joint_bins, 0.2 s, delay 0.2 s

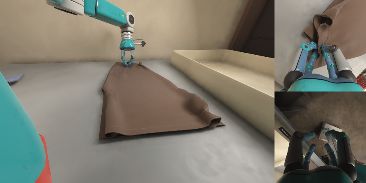R joints 69 89 -45 118 -74 100 73, 380 -366 1011, 1 0 -100, -92 40 -1, 40, tips 0 -27 123, 27 0 123, 0 27 123, -27 0 123. L joints 72 59 -78 39 -68 92 -94, 522 486 824, -22 -24 -95, 8 -97 22, 4, tips 0 8 123, 13 0 123, 0 -9 123, -10 0 124. Torso joints 379. Base. Head 43 32. Camera 143 61 992, 62 58 -52, 68 -73 0

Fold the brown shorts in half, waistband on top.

128 128 128 128 128 128 128 82 128 128 128 128 128 128 128 128 128 128 128 128 128 127 128 125 127 128 126 0 128 134 130 133 128 130 128 122 130 122 128 131 128 128 128 128 128 128
